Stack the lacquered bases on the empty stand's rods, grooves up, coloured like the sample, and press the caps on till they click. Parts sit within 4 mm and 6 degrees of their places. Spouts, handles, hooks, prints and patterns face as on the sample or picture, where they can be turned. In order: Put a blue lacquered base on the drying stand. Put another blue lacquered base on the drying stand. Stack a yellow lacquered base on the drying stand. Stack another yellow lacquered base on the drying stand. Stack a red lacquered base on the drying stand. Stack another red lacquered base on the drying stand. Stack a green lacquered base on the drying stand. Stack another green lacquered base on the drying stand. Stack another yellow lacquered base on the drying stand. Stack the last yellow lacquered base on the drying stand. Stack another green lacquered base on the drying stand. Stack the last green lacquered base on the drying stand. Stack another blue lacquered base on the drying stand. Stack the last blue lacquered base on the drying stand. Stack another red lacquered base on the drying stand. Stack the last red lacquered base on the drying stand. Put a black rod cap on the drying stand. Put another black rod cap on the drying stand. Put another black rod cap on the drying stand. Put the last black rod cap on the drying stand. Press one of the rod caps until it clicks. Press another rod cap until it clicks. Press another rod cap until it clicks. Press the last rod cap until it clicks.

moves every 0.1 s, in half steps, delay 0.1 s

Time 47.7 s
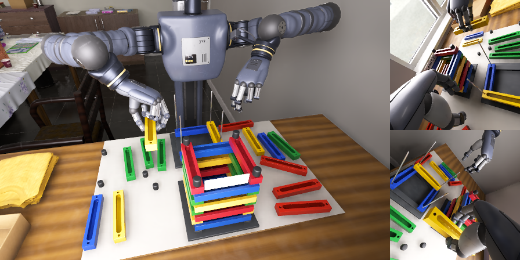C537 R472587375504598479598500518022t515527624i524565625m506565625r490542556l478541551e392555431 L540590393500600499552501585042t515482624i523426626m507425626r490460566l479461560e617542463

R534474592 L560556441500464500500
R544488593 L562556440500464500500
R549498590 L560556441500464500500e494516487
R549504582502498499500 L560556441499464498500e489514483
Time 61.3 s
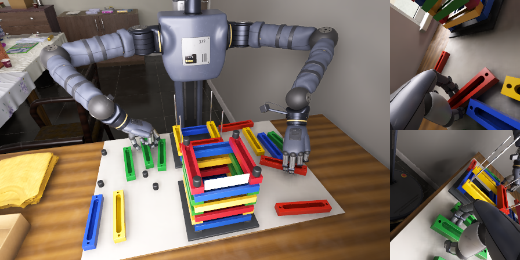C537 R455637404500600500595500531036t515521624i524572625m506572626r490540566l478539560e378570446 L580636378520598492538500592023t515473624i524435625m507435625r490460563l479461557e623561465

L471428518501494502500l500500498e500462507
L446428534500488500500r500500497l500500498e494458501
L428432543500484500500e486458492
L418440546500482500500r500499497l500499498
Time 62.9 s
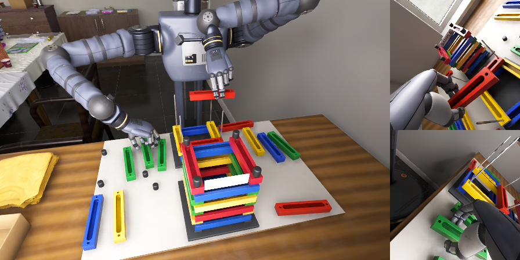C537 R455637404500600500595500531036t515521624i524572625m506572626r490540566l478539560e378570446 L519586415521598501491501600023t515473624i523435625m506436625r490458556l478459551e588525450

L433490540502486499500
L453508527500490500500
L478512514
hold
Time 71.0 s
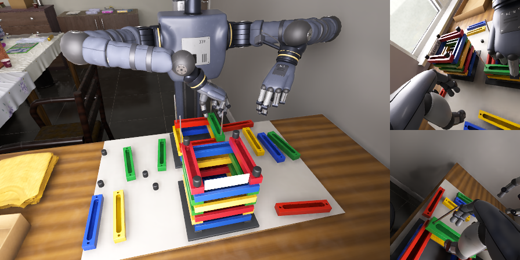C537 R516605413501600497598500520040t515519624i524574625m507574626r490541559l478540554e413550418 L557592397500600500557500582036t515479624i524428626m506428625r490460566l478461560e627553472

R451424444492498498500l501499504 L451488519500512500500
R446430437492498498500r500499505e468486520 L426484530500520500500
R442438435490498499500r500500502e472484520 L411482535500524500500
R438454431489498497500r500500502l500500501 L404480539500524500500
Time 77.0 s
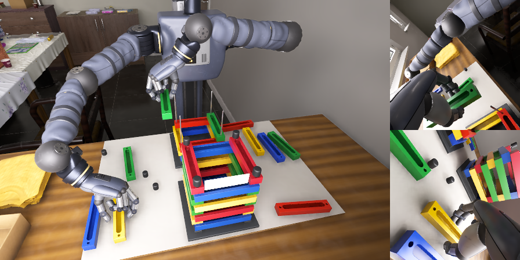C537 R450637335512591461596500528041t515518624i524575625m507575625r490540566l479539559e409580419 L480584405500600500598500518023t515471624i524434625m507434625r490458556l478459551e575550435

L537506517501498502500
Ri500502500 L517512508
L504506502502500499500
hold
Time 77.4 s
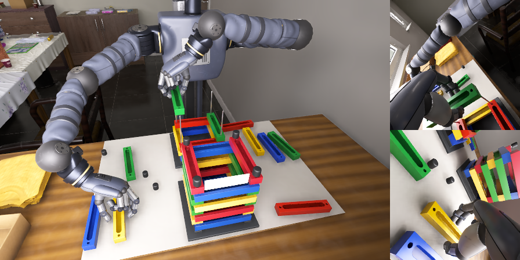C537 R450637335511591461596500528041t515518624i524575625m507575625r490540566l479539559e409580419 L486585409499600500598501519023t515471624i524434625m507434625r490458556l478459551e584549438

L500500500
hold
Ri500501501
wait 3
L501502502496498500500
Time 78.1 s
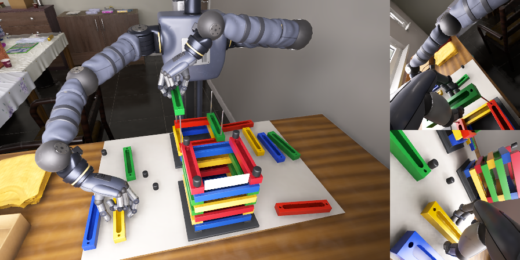C537 R450637335511591461596500528041t515518624i524575626m507575625r490540566l479539559e409580419 L486585409500600500598500519023t515471624i524434625m507434625r490458556l478459551e584549438

Ri500501500 L501504502493498500500
L501506502493498500500
L500510500496498500500
L500516500
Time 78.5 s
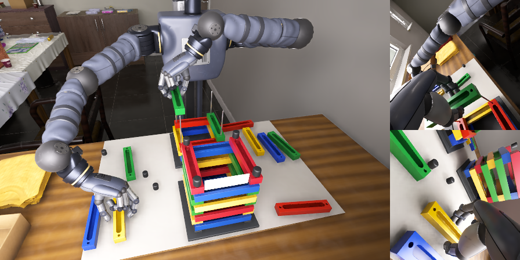C537 R450637335511591461596500528041t515518624i524575626m507575625r490540566l479539559e409580419 L486586409500600496598501520023t515471624i524434625m507434625r490458556l478459551e585549438

L500522500
L500530500
L502540499
Ri501500500 L502562499e505526497
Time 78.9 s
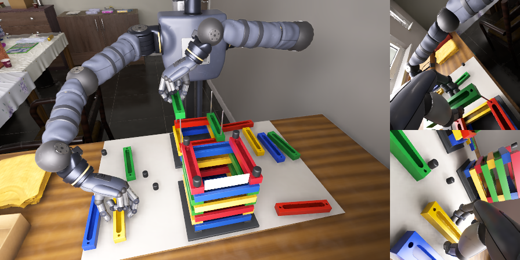C537 R450637335511591461596500528041t515518624i524575626m507575625r490540566l479539559e409580419 L486591409500600496598501521023t515471624i524434625m507434625r490458556l478459551e586552438

L499582498e505530497
L500592500e501542494
L500586500e505544497
L500566500
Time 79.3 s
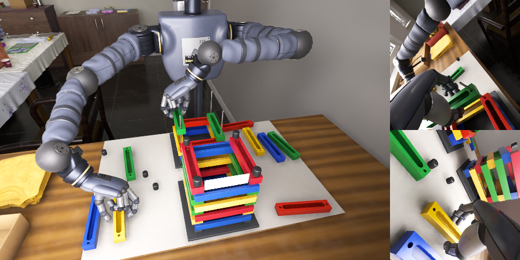C537 R450637335511591461596500528041t515518624i524575625m507575625r490540566l479539559e409579419 L486609409500600496598501521023t515471624i524434625m507434625r490458556l478459551e587560437

L500544500t503478493i499512497m499512495r500499500l500499500
Ri500501500 L500522500
hold
hold
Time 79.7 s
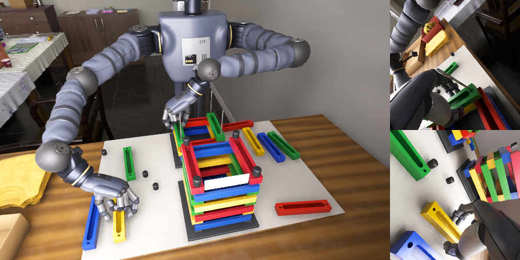C537 R450637335512591461596500528041t515518624i524575625m507575625r490540566l479539559e409580419 L486617409500600496598501521023t515472624i524434625m507434625r490458556l478458551e586563437

hold
Rt500508500i500492500m500491500 L502502499499500498500t501488497i499506499m499506498
Rt500512500i500488500m500488500 Lt500499500i500501500m500501500
Rt500512500i500488500m500487500 Lt500502500i500499500m500499500
Rt500511500i500488500m500494500 L500498500t500503500i500497500m500497500
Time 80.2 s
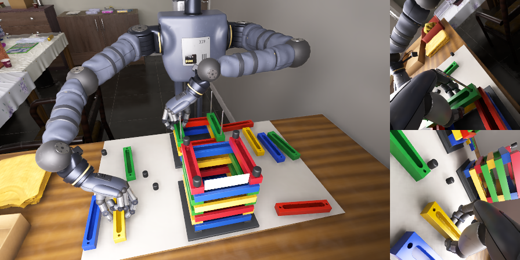C537 R450637335512591461596500528027t515526625i524568626m507566626r490540566l479539559e409580419 L486617409500600495598501521025t515473624i525433626m506433625r490457556l478458551e586563437

Rt500504498i499499499m499497498 L500476500t500503500i500496500m500496500
R497498499t501514496i499496498m499493496r500500497l500500498 L507450500t500507500i500492500m500492500r500501502l500501501
R497478499t502522492i498492496m499488494l501500497 L534442505i499494500m500495500r500503503l501502505
R502446499500502500500t502523492i499490497 L565450514r500502506l500501503
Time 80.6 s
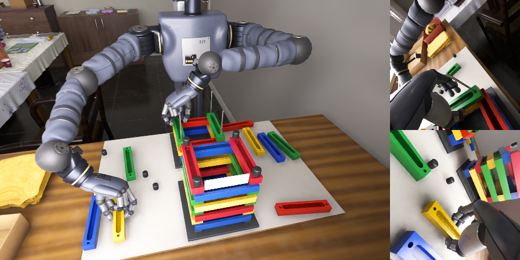C537 R450636335511591461596500528024t515527624i524566625m506565625r490540565l478539559e409580419 L488610409500600495598501521036t515478624i525427626m506427625r490458557l478459552e587561437

R508418505500512500500t501517495i499492498m500490496r500500497l501501497e468456513 L588464520m500499500r500501504l501502505e578486541
R514404510500524500500e453446523 L600478525501500502500r500500503l501501504e584492551
R514404515500532500500r500500497l500500498 L602488523503500501500r500500502
R514412515499534498500r500500497l500500498 L600496520507500500500r500500502
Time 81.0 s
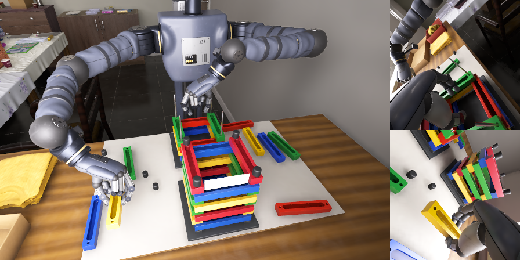C537 R451617336505591460599500513023t515528624i524566625m507565625r490540561l479540555e401569423 L510603414500600495598501521041t515481624i524425626m506425625r490460563l479461558e607558449

R515416512499536498500 L599510516513502501500r500500502l500500502
R517418513500536500500r500501497l500501498 L599526516518502503500r500500502
R522422517500536500500e483448518 L596542513525502503500r500500502l500500501e549534552
R525428522502536499500 L590552512531502504500e536534543
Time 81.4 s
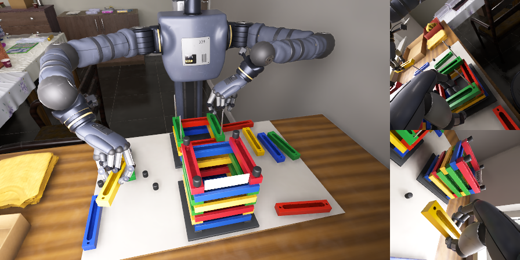C537 R454601339496591459599500490023t515528624i524566625m507565625r490540558l478540553e396562427 L528607417498600505598501520041t515481624i524425626m506425625r490460565l479461560e618564459

R529438527502538499500t501518495m499489496r500501499l500501498 L586558510532502506500r500500501e528534537
R532448529500538500500t501520494i499491498m499488496r500501499 L585560508531500504500e523534533
R537456533500536500500t501518495i499492498m499489496 L584560509531500504500
R543464539502536499500t501520494i499491498m499488496r500501499e508456505 L576560509528502504500
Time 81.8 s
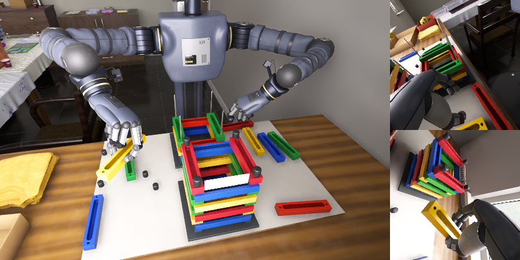C537 R460588345485591462593500463023t515528624i524566625m506565626r490542557l478542551e394552430 L547619420494596528598501520041t515481624i524425626m506425625r490460566l479461560e625571467

R550472546502538499500t501523493i498489497m499487495r500501499 L551556506518502503500
R555482550500538500500t501524492 L524548504510500501500
R557492554500538500500m500486494 L507528500
R561496556500536500500
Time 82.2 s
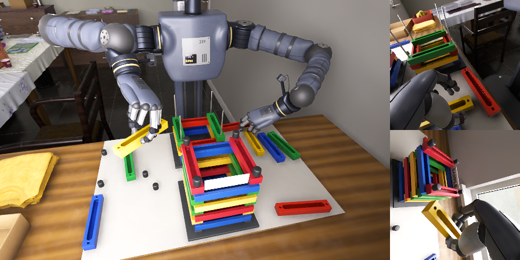C537 R471583355475591467579500439022t515528624i523566625m506565626r490542556l478542551e397543430 L556630422492591540598500519041t515481624i524425626m506425625r490460566l479461560e626577470

R563500560502536499500 L500500500
R563500560502538499500
R563500560500538500500e568458481
R563500560500538500500
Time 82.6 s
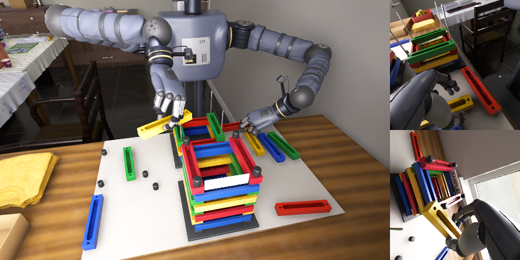C537 R484583368467591475560500420022t515528624i523565625m507565626r490542556l478542551e407536426 L556630422492591540598500519041t515481624i524425626m506425625r490460566l479461560e626577470

R563500560500536500500
R563500560502536499500
R561502556502536499500
R556504552500534500500e589476491
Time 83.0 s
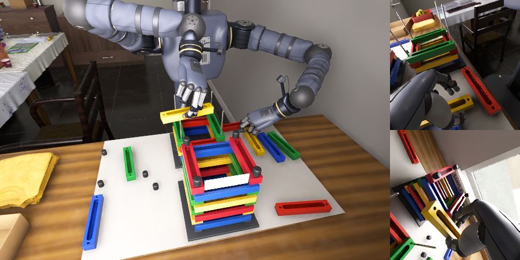C537 R497583381462591485536500407022t515528624i523565625m507565626r490542556l478542551e424529422 L556630422492591540598500519041t515481624i524425626m506425625r490460566l479461560e626577470

R545508542500526500500t501521493i499491497m499488495r499501500e573482497
R534510531500518500500t501523492i499490497m499487494
R517508515500510500500t501524492
R503504505t500517495i500493498m499490496
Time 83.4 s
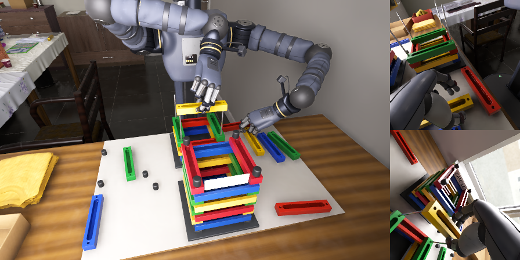C537 R506585389460591492520500402022t515528624i523565625m506565625r489543556l478542551e440525421 L556630422492591540598500519041t515481624i524425626m506425625r490460566l479461560e626577470

hold
hold
Rm500490496
L500500500
R500500500502500499500 L497502499
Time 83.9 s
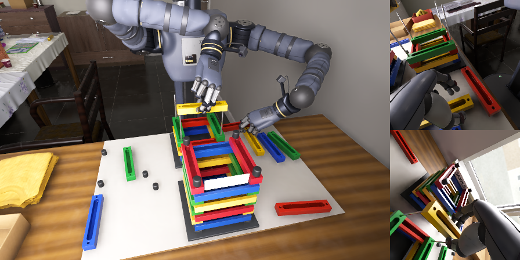C537 R506585389460591492519500402023t515527624i524565625m506565626r489543556l478542551e441525421 L556630422492591540598500519041t515481624i524425626m506425625r490460566l479461560e626577470

R498500501502498499500 L496506500500502500500
R498502501502496499500 L496514500
R498504501 L497522499
R500508500 L500526500
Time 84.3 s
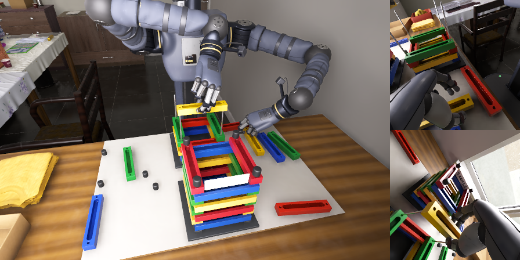C537 R506586389461592492521501402023t515527624i524565625m506565626r489543556l478542551e440526421 L555632422493591540598500518041t515481624i524425626m506425625r490460566l479461560e625578469

R501516502 L500526500
R501522502 L500520500
R500526500
R500540500 L500502500
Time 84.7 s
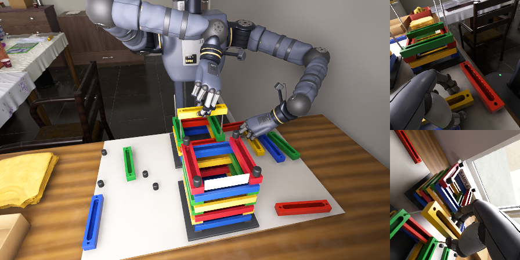C537 R506590389460592492521501402023t515527624i524565625m506565626r489543556l478542551e440528420 L555637422492591540598500518041t515481624i524425626m507425625r490460566l479461560e625580469

R500560500
R500574500e509530485
R500578500e509532485
R500566500e510530486
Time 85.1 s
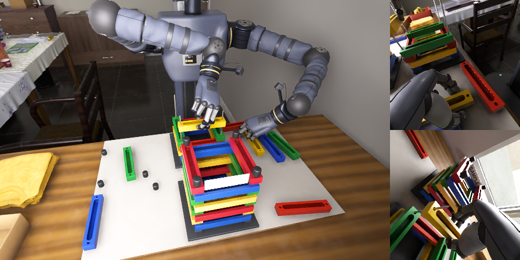C537 R506605389461592492521501402023t515527624i524565625m506565626r489543556l478542551e442534416 L555637422492591540598500518041t515481624i524425626m507425625r490460566l479461560e625580469

R500548500e505522490 Lm499500501
R500526500
R500510500
hold
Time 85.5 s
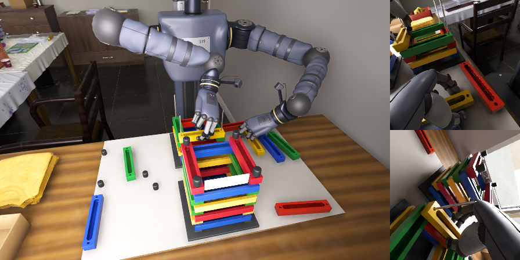C537 R506612390460592492521501402023t515527624i524565625m506565626r489543556l478542551e444538415 L555637422492591540598500518041t515481624i524425626m506425625r490460566l479461560e625580469

R500500500 L500502500
hold
Rt501509498i499497499m500495498 Lt500492500i500510500m500508500
R500500500501500497500t501500500i500500501m500499500 L500502500499500498500t500488500i500513500m500512500
Rt500499500i500501500m500501500 Lt500489500i500514500m500513500
Rt500497500i500503500m500503500 Lt500490500i500507499m500511499
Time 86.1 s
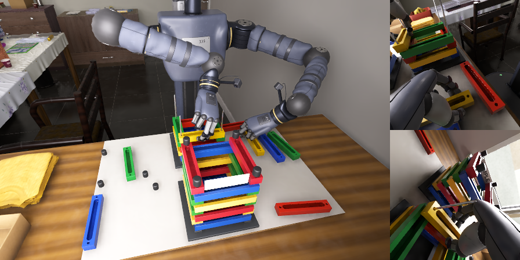C537 R506612390462592492521501402025t515526624i524566626m506566626r489543556l478542551e443538415 L555637422493592539598500518026t515474625i524434626m507432626r490460566l479461560e625580469

R500484500t500497500i500504500m500504500 Lt501493498i499506498m500501499r500500499l500500499
R500458500501498502500t500493500i500508500m500509500r500499502l500499501 Lt502483494i498509496m499504496r500500497l500500497
R489438512500490500500r500500504l501498505 Lt503475490i497513495m499508495l501500497
R467436530500478496500t500496500r500499505l500499504 Lt503477492r500500497
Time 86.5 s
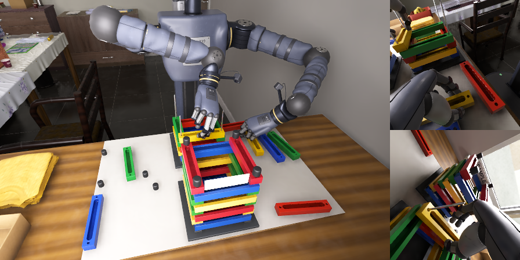C537 R505604390462592491524501403039t515520624i524574626m507574626r490542558l478541552e440534416 L556637422493592539598500518023t515472624i524435626m506434624r490460563l479461557e625580469

R448444545502470492500m500501500r501497505l501498504e401470531 Lt503479493i498514496m500510497r500500497l501499497
R441456549505466492500r501497504l501499504e390482536 Lt503477493i498516496m499511497
R442466550505464492500r500498503l501499504e386496541 L498486501t503480494i498514496m499509498r500500497
R442468550505464492500r500500502l500501503e385508546 L500458500t503482495i498512497m499507498r500499497l500500498
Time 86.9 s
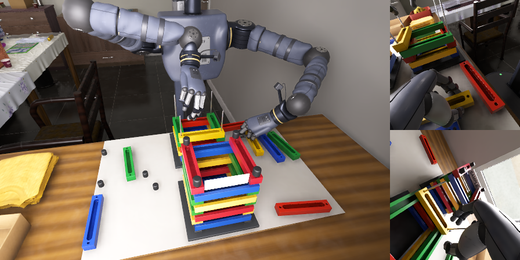C537 R495595399469594485544500410041t515518624i524575626m506575626r490540563l479539557e423530422 L555637422493592539598500518023t514472624i524435626m506434625r490460561l479460555e625580469

R443470548505464492500r500500502l500500502e386518552 L494432499501492502500t503483495i499511496l500500498
R442476543507464493500 L484416501501480502500r500499497l500500498
R444482535507462493500 L477414500500470500500l500499498
R446490527507462493500r500501501 L472420501500464500500
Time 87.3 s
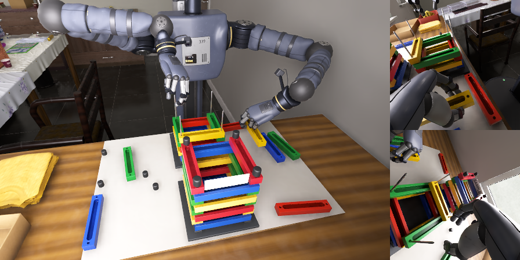C537 R483589409479596482567500425041t515518624i524575626m506575626r490540565l479539560e399534433 L553622422489591539596500528023t515473624i525436626m506435625r490459557l479460553e627575471

R448500516507464496500 L471428499500462500500t502480494i498512496r499499499
R450510507507464496500 L471430499500462500500t503478493i497513496m500508497l500499499
R451518497508464495500 L472432501500462500500t503475492i497514496m500510496r499498499
R452526488508464495500 L471432502501462502500t503479494i498513497m500508497
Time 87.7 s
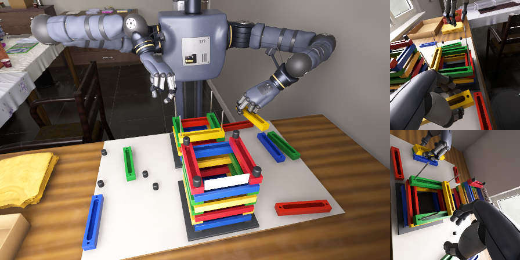C537 R473590412488598482584500446041t515518624i524575626m506575626r490540566l479539560e380546446 L547606421479592534585500553023t515473624i524436626m506435625r490458556l478458551e630569475

R453534478508462497500 L465436501501462502500t502483495i498511497m500506498e505456511
R456544471508462497500 L462442500500464500500e497450502
R458550463508462497500 L460450499500464500500
R457554458509462499500e497516502 L453456501500462500500t503483495
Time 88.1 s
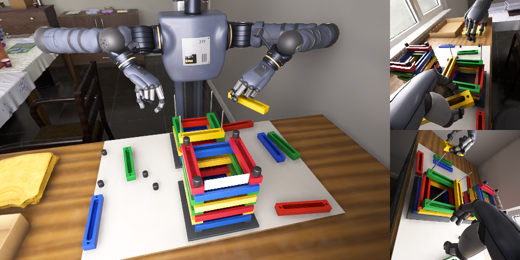C537 R463598407496599486596500471041t515518624i524575626m506575626r490540566l479539560e373557456 L539593421470592527567500574023t514473624i523435626m506434625r490457556l478458551e630560477

R460556454509462499500 L449462501501462502500
R461558456507462500500 L446468501501462502500
R461558456507464500500 L441476499500462500500
R460556454507464500500 L436482500500462500500t502482495i499512496m500507497
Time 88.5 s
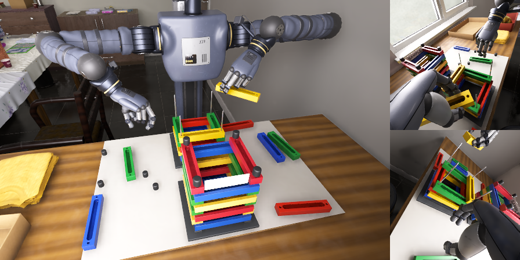C537 R455610398500600492600500499041t515518624i524575626m506575626r490540566l479539560e373560454 L527585421463591517544501590023t515473624i523435626m506434625r490457556l478458551e627551474

R460558454508462502500 L432488500501462502500t502483495m500506497
R461560456508462502500 L429492500501462502500t502480494i499513496m500507497
R469560465506470501500 L427498501500462500500t503481495i498512497
R480556479503482501500e521510470 L426502502500462500500t503479493i498513496m499508497
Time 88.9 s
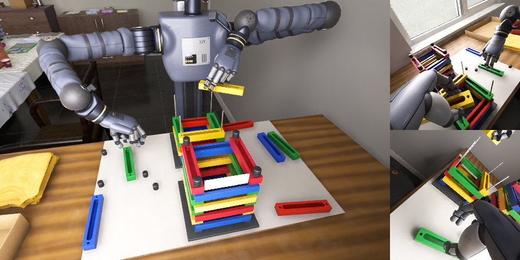C537 R446623389500600499597500525041t515518624i524575626m506575626r490540566l479539560e379562444 L512583421460591507518500598023t514473624i524436626m507434625r490457556l478458551e617540464

R490540492501490502500e514502482 L426502502500462500500t503481495i498512497m499507498
R496518498 L427502501501464502500t503482495i498511496m499506498
L437506502501468502500t503481495i498512496m500507498e405464461
L453508501500474500500t503483495i498511496
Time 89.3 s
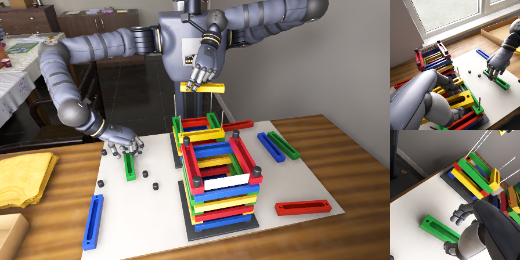C537 R444630387500600500595500532041t515518624i524575626m506575626r490540566l479539560e382564440 L495584420460591495488500599023t514473624i524436626m506434625r490457556l478458551e592528450

L471508502500484500500m500506498
L488504500t503482495
hold
L503500501
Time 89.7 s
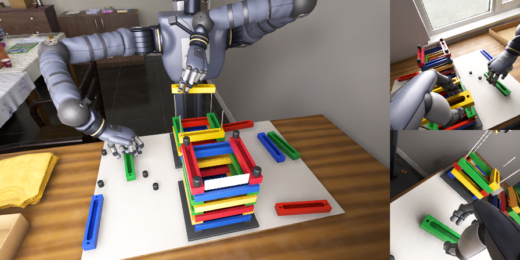C537 R444630387500600500595500531041t515518624i524575626m506575626r490540566l479539560e382564440 L491585420460591492481500598023t515473624i524436626m507434625r490457556l478458551e585527447

L501500502500500500500
L498500501
R500508500 L498500501501498497500
R501522497 L498500501500496496500
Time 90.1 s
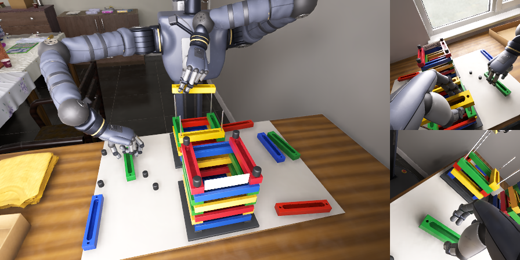C537 R444630387500600500595500531041t515518624i524575626m506575626r490540566l479539560e382564440 L491585420460591492481500598023t515473624i524436626m507434625r490457556l478458551e585527447

R501532497 L498502501499494494500
R500532500 L498504501
R500522500 L498510501501498497500
R500510500 L500516500
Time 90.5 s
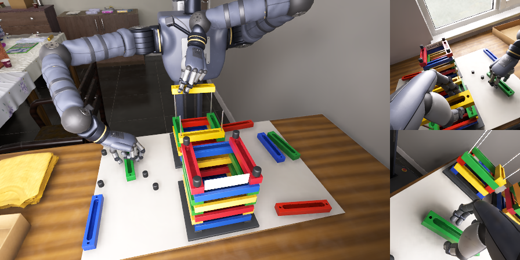C537 R444636386500600500595500531041t515518624i524575626m506575626r490540566l479539560e383566439 L491586420464593490478501598023t515473624i524436626m507434625r490457556l478458551e582525447

L502522499
L503526501
L501540502
L498560501e487524482
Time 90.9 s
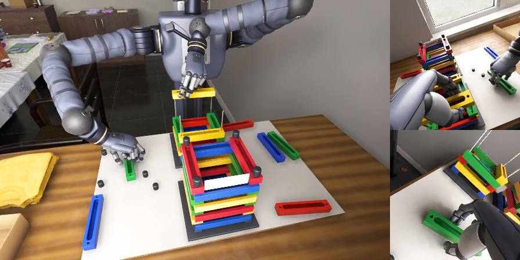C537 R444637386500600500595500531041t515518624i524575626m506575626r490540566l479539560e383566439 L491591420464593490478501597023t515473624i524436626m507434625r490457556l478458551e581527445

L500574500e485530479
L500576500
L501566502
L501548502
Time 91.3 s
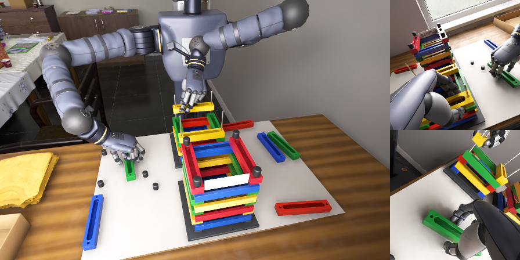C537 R444637386500600500595500531041t515518624i524575626m506575626r490540566l479539560e383566439 L491608420464593491478501597023t515473624i524436626m507434625r490457556l478458551e578537440

L500526500
L500510500
hold
hold
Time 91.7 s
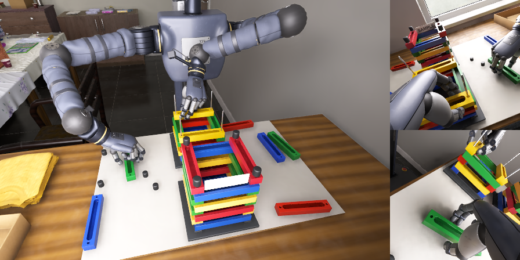C537 R444637386500600500595500531041t515518624i524575626m506575626r490540566l479539560e383566439 L491612420464593490478501597023t515473624i524436626m507434625r490457556l478458551e577539439

Rt500509500i499491500m500491500 Lt502491498i499506499m500503499
Rt500512500i499487500m500487500 L500500500501500497500t500501500i500501500m500501500
Rt500512500i500487500m500487500 Lt500502500i500498500m500498500
Rt500510500i500493500m500493500 L500496500500500500500t500502500i500497500m500497500
Rt500506498i500497499m500497498 L500474500t500503500i500496500m500496500
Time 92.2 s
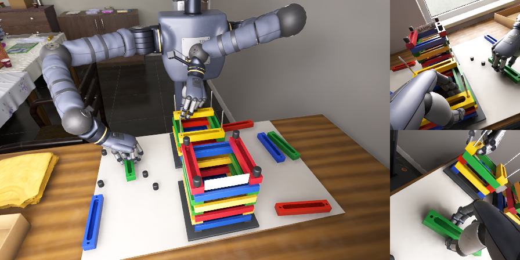C537 R444637386500600500595500531024t515526625i524565626m507565627r490540566l479539560e383566439 L491612420465593491478501597028t515476624i524434626m507433625r490457556l478458551e577539439

R500496500t501515495i499494497m499493496r500500497l500501498 L504448500499502503500t500505500i500494500m500495500r500501502l500501501e517466520
R500476500t502524491i498489496m499489494l501500497 L525430494501510502500t500504500r501503503l501503503
R504448502t503525491i498488496l501501497 L549420488500520500500t500501500r500502506l500501504
R520424509500502500500t503525492i498487496m499487495r500500497l501501497 L569422483500528500500r500501504l500501503
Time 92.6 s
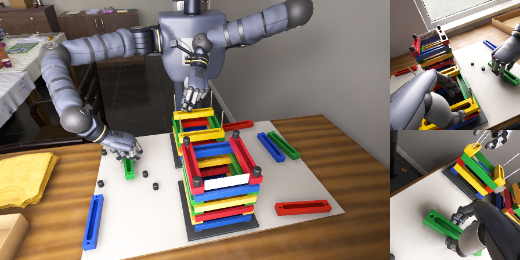C537 R444632386500600500595500531022t515527624i524565626m506565626r490540563l479539557e382565440 L496598419464593493485501599037t515479624i524428626m507428626r490460559l478460553e588532446

R536412515500504500500 L580432481501534502500r500500503l501501506
R546412521500504500500r500500497l500500498e500468504 L584444480501536502500r500500502e615512579
R553414524500506500500r500500497l500500498e504464500 L585454477499536503500r500500502e601522578
R555416524500506500500 L586470475498536501500r500500502
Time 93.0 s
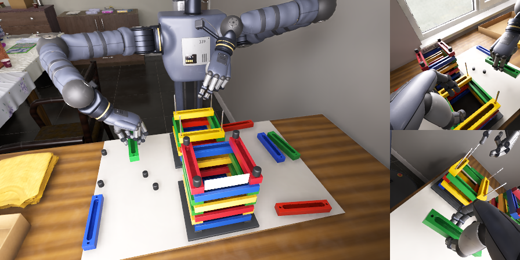C537 R453613390500600500596500528022t515527624i524565625m506564626r491540560l479540554e382559441 L513585415462592503510501599036t515479624i524428626m507428626r490460563l479461559e612534462

R558418525500506500500r500501497l500501498 L587488476500536500500r500500502
R558420525 L587508476500538500500r500500502
R558420525502504499500 L588524475500538500500r500500502
R562422527502506499500r499501498l500501498e522460486 L588540475500536500500
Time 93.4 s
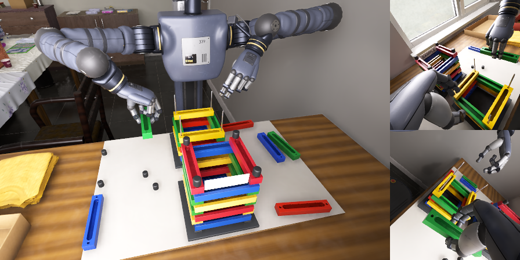C537 R464598395500600500597501525022t515527624i524565625m506564626r491541558l479541552e384554439 L530585411463592512533501594036t515479624i524428626m507428626r490460565l479461559e623542471

R567428529500506500500e525454487 L585552477500536500500
R575446533500506500500 L584558480500536500500
R578468534500506500500 L585560477500534500500
R565492528 L584560476499534498500
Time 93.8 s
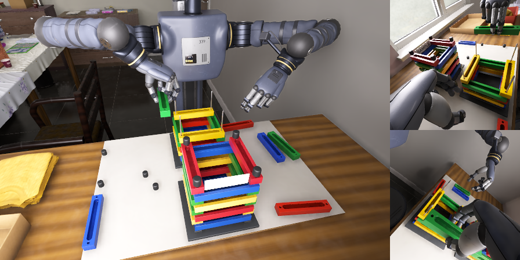C537 R479584402499600500598501521022t515527624i524565625m506564626r490542556l478542551e390546436 L548596406467592522556500583036t515479624i524428626m507428626r490460566l479461559e629556476

R544510517502502499500 L582560477499536498500e498538489
R520512509 L581560478500536500500e493528485
L582560480500534500500e490530476
R498500501499500498500 L582558480501534497500e482532467
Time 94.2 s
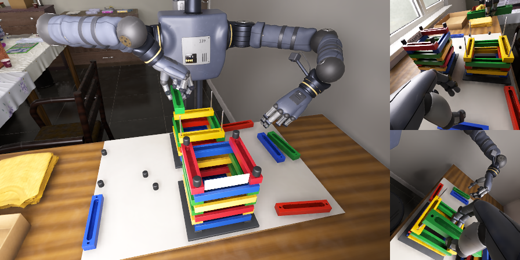C537 R487586405499600501598500519022t515527624i524565625m506564626r490542556l478542551e394544432 L569611401474591531577501564036t515479624i524428626m507428626r490460566l479461559e629566473

L582558477501534497500e475530459
L581560478500534500500e469530454
L573562480500532500500e464526454
L548556486499522498500
